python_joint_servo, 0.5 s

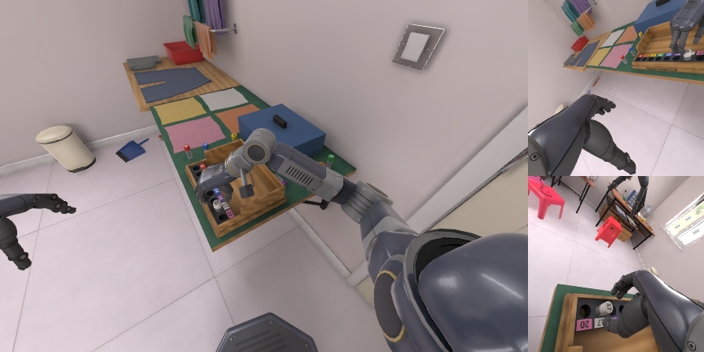R joints 30 61 -67 95 72 -71 -23, 484 6 93, 11 8 -99, 26 96 11, 42, tips 15 17 125, 24 74 125, 7 74 125, -10 41 64, -21 39 58. L joints 83 74 -57 111 83 -89 4, 420 339 193, 0 -1 -100, -96 29 0, 96, tips 15 12 123, 21 -106 124, 4 -106 125, -13 -107 122, -28 -104 102. Torso joints 454. Base. Camera 109 -24 556, 66 -21 -72, -31 -95 0
right.servo_j([0.520, 1.065, -1.165, 1.662, 1.263, -1.235, -0.397])
right.gripper.move(0.042)
right.move_thumb(0.015, 0.017, 0.125)
right.move_index(0.024, 0.074, 0.125)
right.move_middle(0.007, 0.074, 0.125)
right.move_ring(-0.010, 0.041, 0.064)
right.move_little(-0.021, 0.039, 0.058)
left.servo_j([1.450, 1.297, -0.991, 1.941, 1.445, -1.556, 0.073])
left.gripper.move(0.096)
left.move_thumb(0.015, 0.012, 0.123)
left.move_index(0.021, -0.106, 0.124)
left.move_middle(0.004, -0.106, 0.125)
left.move_ring(-0.013, -0.107, 0.122)
left.move_little(-0.028, -0.104, 0.102)
torso.move(0.454)
base.move(0.000, 0.000, 0.000)

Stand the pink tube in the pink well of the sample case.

right.servo_j([0.559, 1.202, -1.102, 1.604, 1.414, -1.407, -0.354])
right.gripper.move(0.039)
right.move_thumb(0.015, 0.020, 0.125)
right.move_ring(-0.010, 0.041, 0.066)
right.move_little(-0.021, 0.039, 0.059)
left.servo_j([1.450, 1.299, -0.989, 1.940, 1.447, -1.558, 0.074])
torso.move(0.453)
